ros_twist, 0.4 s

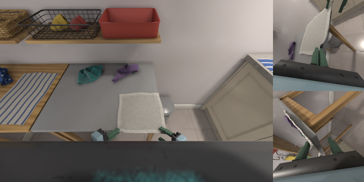R 297 -135 -14, 66 62 -42, -54 0 -84, 60. L 299 100 30, 67 -61 -43, -55 -1 -84, 3. Base. Head 0 52. Camera 131 0 580, 62 0 -79, 0 -100 0

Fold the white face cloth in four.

right_twist: {linear: {x: -0.008, y: -0.007, z: 0.000}, angular: {x: 0.00, y: 0.00, z: 0.00}}
right_gripper: {position: 0.060}
left_twist: {linear: {x: -0.003, y: -0.006, z: 0.001}, angular: {x: 0.00, y: 0.00, z: 0.00}}
left_gripper: {position: 0.003}
cmd_vel: {linear: {x: 0.000, y: 0.000}, angular: {z: 0.000}}
head: {pan: 0.00, tilt: 0.00}
